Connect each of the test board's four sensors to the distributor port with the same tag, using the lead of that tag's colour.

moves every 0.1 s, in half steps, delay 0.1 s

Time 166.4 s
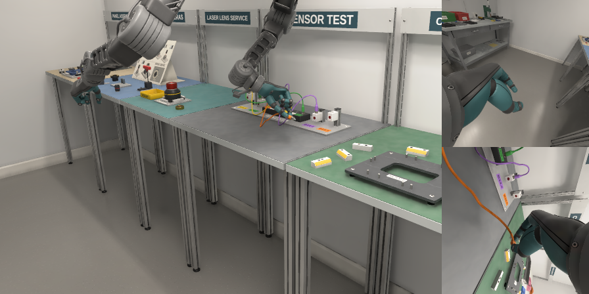C520 R552609623537573443584500554000t512539623i516558625m507545563r490543556e559533700 L382589624514579560599495484015t515474624i515432625m507456575r490460566e449526520

R562472540539528520500
R562486542540528517500
R562494540540528517500t506522490i504477490
R564498542542526515500t504514495i502485495
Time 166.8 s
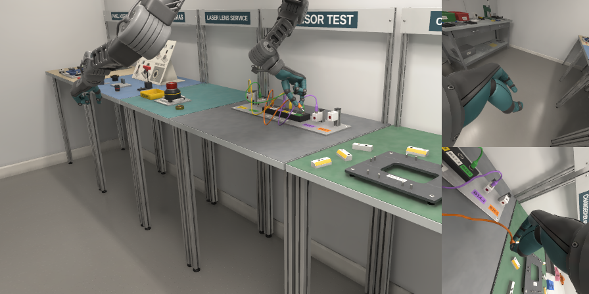C520 R564602632515591462593500536000t515539623i516559625m507545563r490543556e574525710 L382589624514579560599495484015t515474624i515432625m507456575r490460566e449526520

R565498544543526511500t503510497i502489497
R564498542544526508500i502489496
R562498542546526508500t501511496
R562500540545526506500
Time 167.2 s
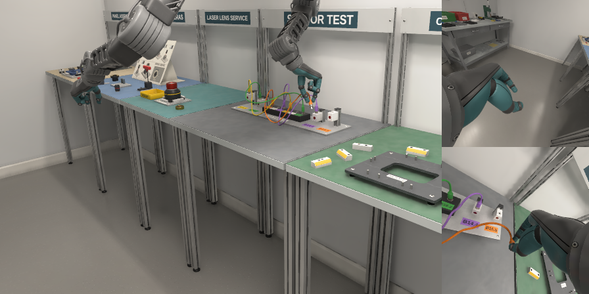C520 R577602642502600490598500518000t517538624i516559626m507545563r490543556e587521712 L382589624514579560599495484015t515474624i515432625m507456575r490460566e449526520

R560502541545526504500
R557504540546528501500
R555506538546528499500
R550510536545526497500
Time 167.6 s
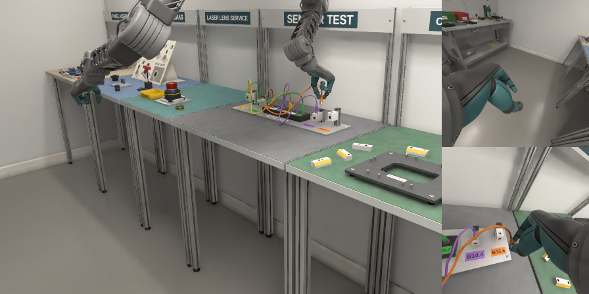C520 R590602652501597524600500498000t517538623i516559625m507545563r490543556e595519710 L382589624514579560599495484015t515474624i515432625m507456575r490460566e449526520

R545516533544526495500
R532520524538524493500
R521522515529518494500e487522483
R509524508517510495500e478520490
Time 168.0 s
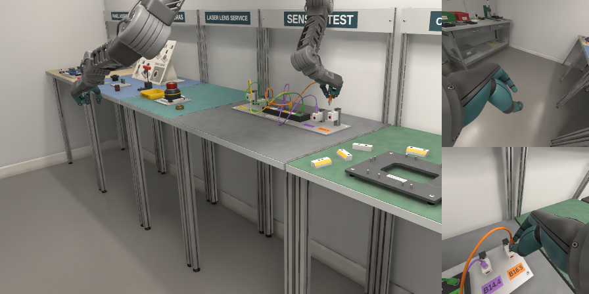C520 R600605660511585551598500479000t517538623i516559625m507545563r490543556e598521707 L382589624514579560599495484015t515474624i515432625m507456575r490460566e449526520

R502524501508504498500e478514496
R500518500
hold
R500502500498500501500
